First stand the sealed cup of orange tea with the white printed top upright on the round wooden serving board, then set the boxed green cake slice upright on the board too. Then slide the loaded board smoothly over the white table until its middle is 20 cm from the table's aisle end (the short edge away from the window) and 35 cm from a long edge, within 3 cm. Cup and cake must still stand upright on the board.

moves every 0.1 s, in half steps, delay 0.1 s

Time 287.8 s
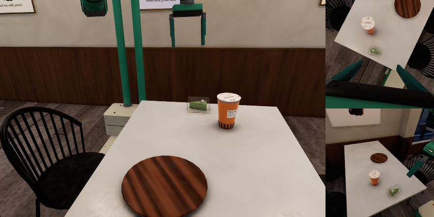C526 R527550518503598481401500487128e445474477

hold
R502504495498498499500
R506510487495496498500
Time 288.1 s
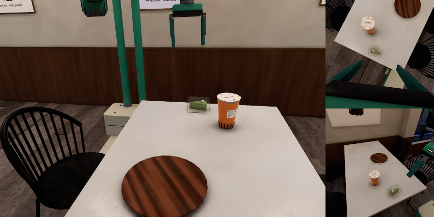C526 R527550518503598480401500486128e445475477

R514522474486494496500
R525536459481490494500
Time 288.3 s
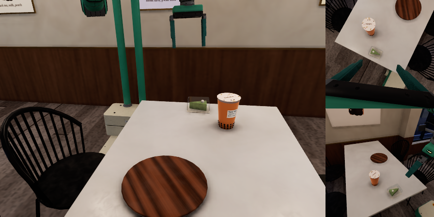C526 R528553515505597476401501484128e446475477

R533548447476484491500
R535554437470482489500
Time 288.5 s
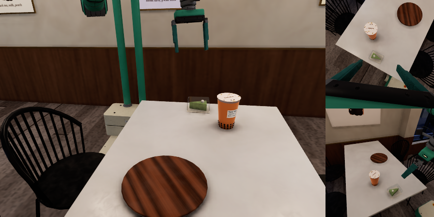C526 R532558509510594468402502478128e447476477

R538554436468482488500
R538554436470482489500
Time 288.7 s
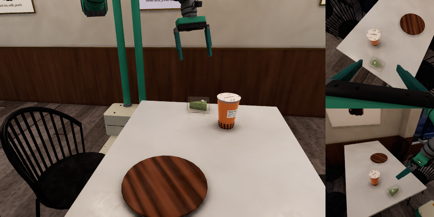C526 R536564502516589458404504471128e449478477

R538554436470482489500
R538554436468482488500
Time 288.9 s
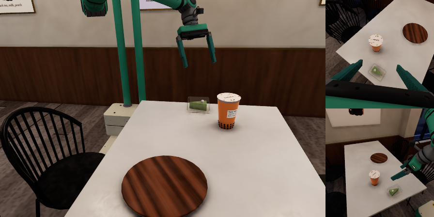C526 R541570495523583449407504464128e450482477

R537552438468480488500
R539552439468480488500
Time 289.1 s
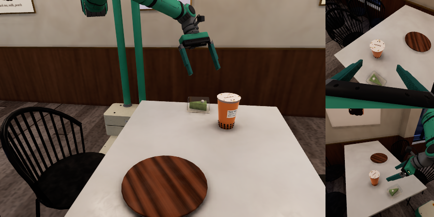C526 R545576488530576442410503457128e451485476

R537550442471482487500
R533546447473484488500
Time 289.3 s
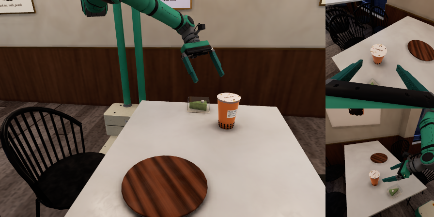C526 R549582482538567436413502451128e452490476

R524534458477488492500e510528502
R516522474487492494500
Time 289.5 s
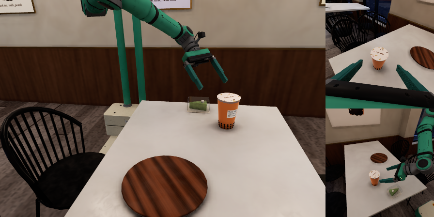C526 R552586477543560433415500447128e454494476

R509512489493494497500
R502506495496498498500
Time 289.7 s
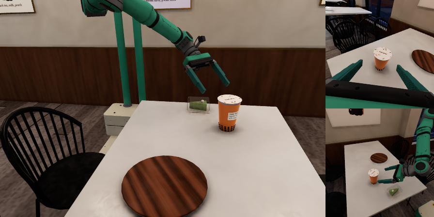C526 R553588475545558432417500445128e454495476

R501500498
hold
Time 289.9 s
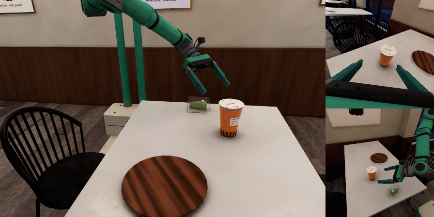C526 R553588475545557432417500445128e454495476

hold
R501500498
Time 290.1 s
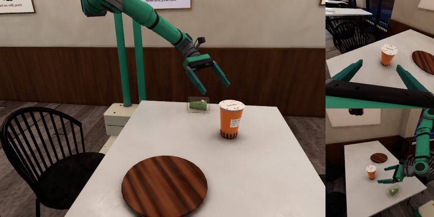C526 R553588475545557432417500445128e454495476

R500502491
R500504480
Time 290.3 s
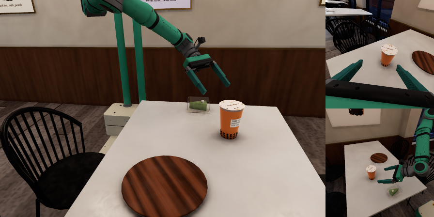C526 R553588474545557432417500445128e454496476

R502508461
R503514444e484502493
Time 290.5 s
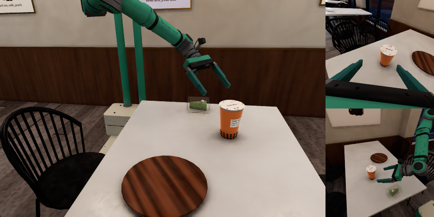C526 R554589470545557432417500445128e452496476

R506520428e482506492
R511528419500500500494e484514493
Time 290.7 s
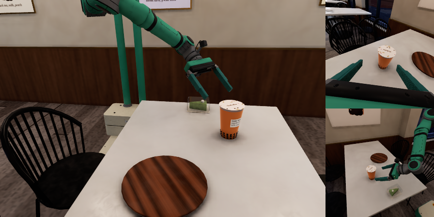C526 R555591463545557432417500445128e450497475

R516540426e495526498
R526546439500498500490e506536501
